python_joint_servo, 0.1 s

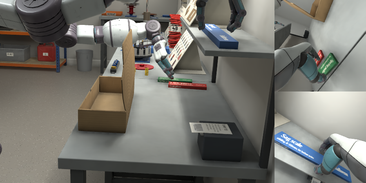R joints 110 23 -47 64 44 -85 26, 1005 -186 1100, -1 0 -100, 100 0 -1, 67, tips 21 15 153, 29 101 155, 6 102 154. L joints 77 40 -24 57 89 -74 -115, 911 452 782, 57 -4 -82, 7 100 0, 40, tips 22 -16 153, 22 -99 155, 8 -54 93. Torso joints 389. Base. Camera 814 -1326 1221, -4 96 -29, 100 5 4
right.servo_j([1.918, 0.401, -0.821, 1.110, 0.765, -1.492, 0.450])
right.gripper.move(0.067)
right.move_thumb(0.021, 0.015, 0.153)
right.move_index(0.029, 0.101, 0.155)
right.move_middle(0.006, 0.102, 0.154)
left.servo_j([1.335, 0.701, -0.412, 1.000, 1.546, -1.289, -2.008])
left.gripper.move(0.040)
left.move_thumb(0.022, -0.016, 0.153)
left.move_index(0.022, -0.099, 0.155)
left.move_middle(0.008, -0.054, 0.093)
torso.move(0.389)
base.move(0.000, 0.000, 0.000)

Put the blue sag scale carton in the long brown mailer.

right.servo_j([1.910, 0.400, -0.821, 1.110, 0.762, -1.485, 0.451])
right.gripper.move(0.066)
right.move_thumb(0.021, 0.014, 0.153)
left.move_thumb(0.021, -0.016, 0.153)
